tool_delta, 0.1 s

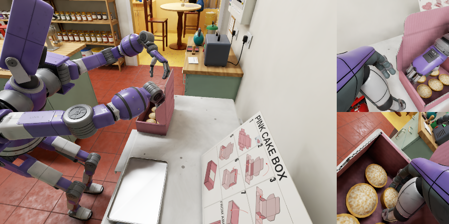R -25 573 699, 19 98 -4, 21 0 98, 42, tips 15 15 125, 21 72 125, 4 74 125, -13 67 121. L -59 429 846, -16 88 -46, -94 1 35, 56, tips 15 -10 125, 21 -82 125, 4 -82 125, -13 -82 122. Base. Camera 593, 0 63 78, 100 0 0

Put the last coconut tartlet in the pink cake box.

R498499491500500500504t500498500i500503500m500503500r500503500 L532446478507525495492t500496500i500505500m500505500r500505500
